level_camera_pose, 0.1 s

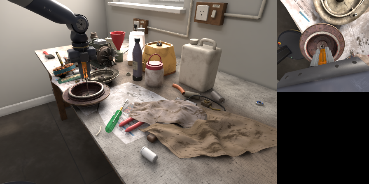R -242 334 748, 0 100 -1, 88 0 48, 19. Base. Camera 461, 0 49 87, 100 0 0
R440584437500600499588500548019 B500500500

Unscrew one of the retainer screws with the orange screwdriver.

R439584437500600500551500586000
